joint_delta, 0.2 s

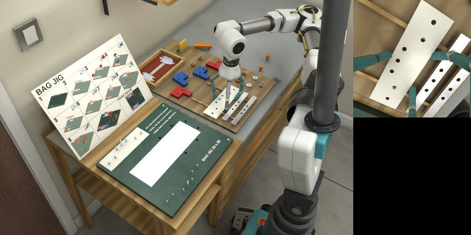R joints 108 70 -91 126 -86 93 61, 414 -245 25, 0 -1 -100, -100 8 0, 81, tips 0 -49 199, 40 23 199, -39 23 200. Torso joints 195. Base. Camera 56 705 1004, 36 -57 -73, -85 -53 -1

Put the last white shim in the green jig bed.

R502500501499502502500482t500508499i493495499m504497499 B500500500
